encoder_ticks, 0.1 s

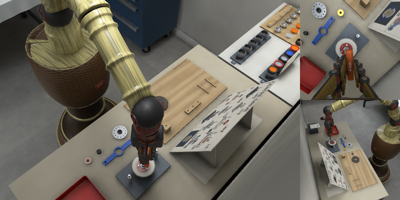R joints 19 30 21 66 0 63 -144, 698 -233 199, 0 0 -100, 82 57 0, 14. Torso joints 248. Base. Camera 908 -507 1039, -34 45 -83, 79 61 1
2268,2393,2284,2797,2048,2761,408,14,248,0,0,2048

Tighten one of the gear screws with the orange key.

2269,2393,2286,2799,2048,2758,407,0,248,0,0,2048
